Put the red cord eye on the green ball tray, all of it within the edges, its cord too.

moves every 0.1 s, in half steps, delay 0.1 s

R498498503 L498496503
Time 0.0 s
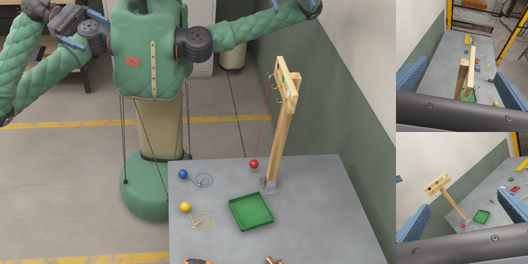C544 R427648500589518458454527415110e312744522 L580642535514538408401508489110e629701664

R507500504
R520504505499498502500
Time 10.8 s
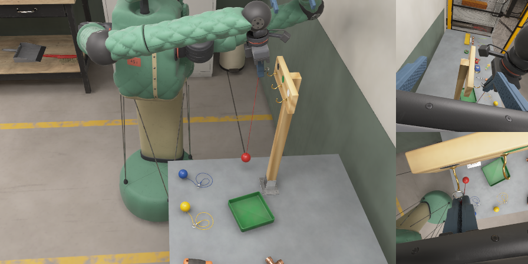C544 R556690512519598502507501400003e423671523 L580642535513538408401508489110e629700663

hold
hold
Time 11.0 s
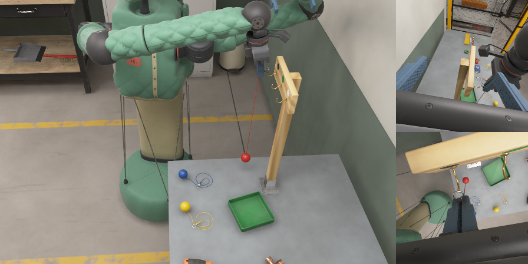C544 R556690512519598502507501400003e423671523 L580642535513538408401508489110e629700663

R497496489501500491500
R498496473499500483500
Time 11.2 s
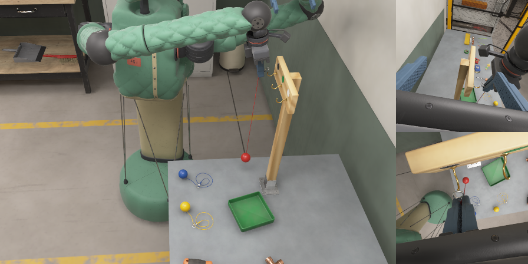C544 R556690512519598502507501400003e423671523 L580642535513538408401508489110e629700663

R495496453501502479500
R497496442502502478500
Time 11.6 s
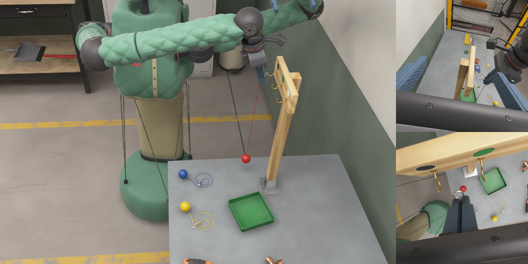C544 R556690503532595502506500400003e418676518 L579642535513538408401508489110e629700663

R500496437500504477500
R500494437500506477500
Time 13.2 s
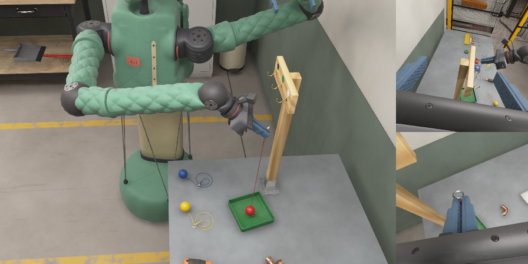C544 R557709459579560488485500401003e398711504 L580642535513538408401508489110e629700664

R499562506501510503500
R498572508501510503500
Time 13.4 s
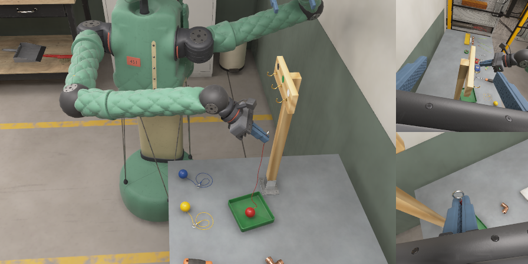C544 R558715459578561486482500402003e397713504 L580642535513538408401508489110e629700664

R498578508501510503500
R500580512501508503500
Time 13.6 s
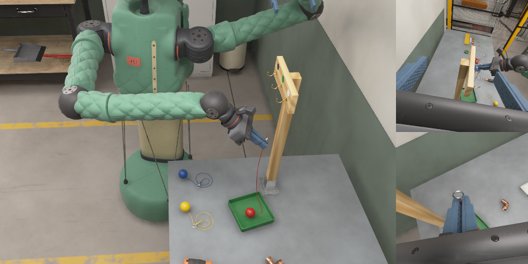C544 R558723460577561483478500402003e396715503 L580642535513538408401508489110e629700663

R502580513501508503500
R502578513501510503500
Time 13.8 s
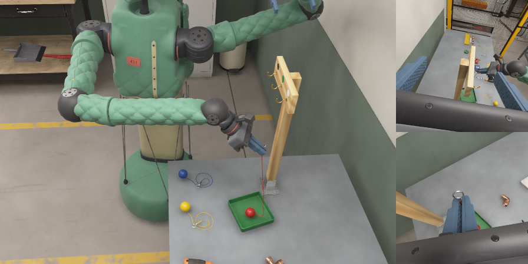C544 R558732460576562481475500403003e395718503 L579642535513538408401508489110e629700663

R501578510501510503500
R499578509501508503500
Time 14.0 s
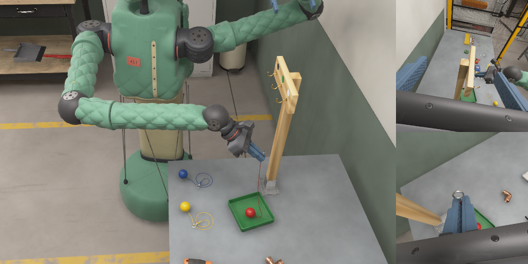C544 R558740461574563478472500404003e395720503 L580642535513538408401508489110e629700663

R498578508501508503500
R497578505501508503500
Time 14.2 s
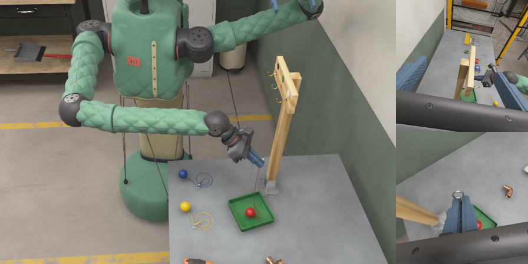C544 R559749462573564476469500405003e395723503 L580642535513538408401508489110e629700663

R497580505501508503500
R498578503501508503500
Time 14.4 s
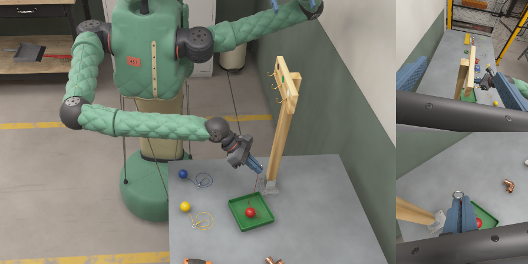C544 R559758462572565474466500406003e395727503 L580642535513538408401508489110e629700663

R499578506499508502500
R499578506499506502500
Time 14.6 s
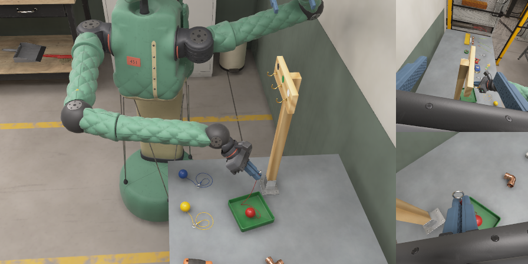C544 R559767462570566472463500407003e395731503 L580642535513538408401508489110e629700663

R499580509501506503500
R499580509501506503500
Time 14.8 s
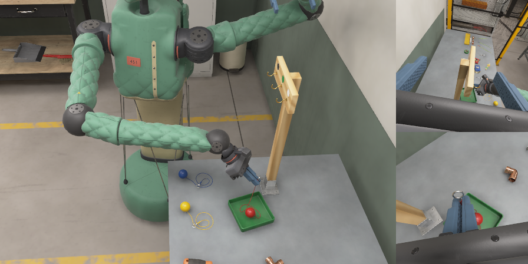C544 R559775463569566470461500408003e396735503 L580642535513538408401508489110e629700663

R499578509501504503500e525542505
R499578509501504503500e519542507
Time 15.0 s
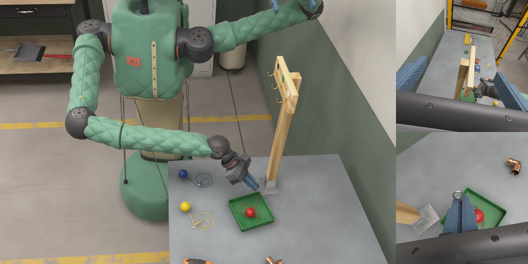C544 R559784463568567469459500409003e397739503 L580642535513538408401508489110e629700663

R499568509501504503500e524542507
R499562509e524540507
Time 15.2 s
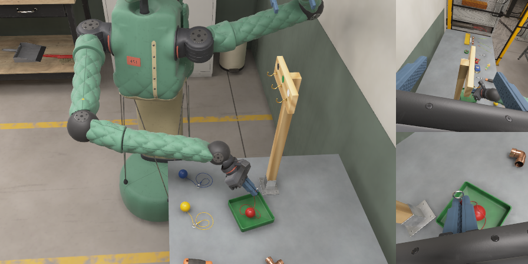C544 R559792464567567469458500409003e398743503 L580642535513538408401508489110e629700663

R500540507
R499526506500502500500
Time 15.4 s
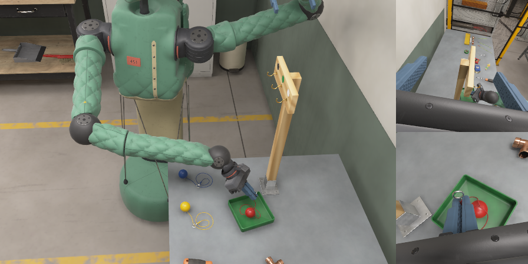C544 R559799464566568468457500410003e399747504 L580642535513538408401508489110e629700663

R498508503
hold
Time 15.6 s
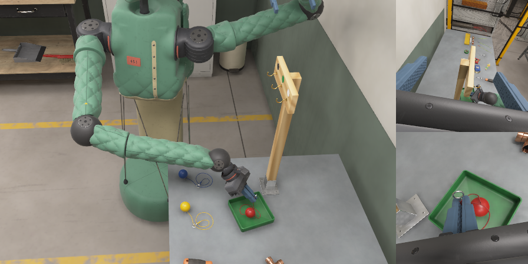C544 R560803465566568468456500410003e399749504 L580642535513538408401508489110e629700664

R498496503
hold
R498498503
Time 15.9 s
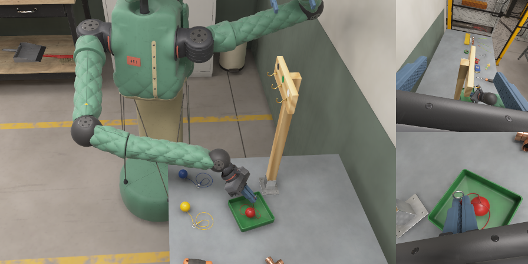C544 R559803465566568468456500410003e399749504 L580642535513538408401508489110e629700664

R501504510501500503500
R501512517502500504500
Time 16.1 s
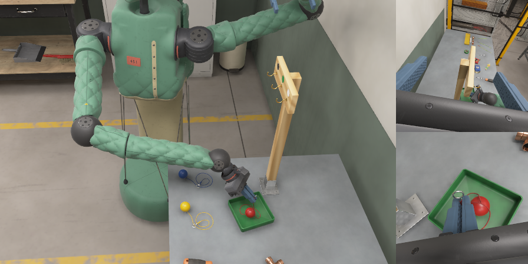C544 R559804465566568468456500410003e399749504 L580642535513538408401508489110e629700664

R502528520502500504500
R500542519502500504500
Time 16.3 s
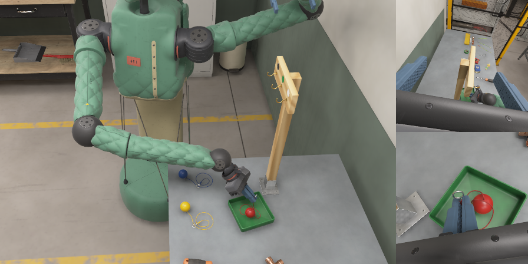C544 R560806467564570468456500410003e400750505 L580642535513538408401508489110e629700664

R501546514502498504500
R498540508
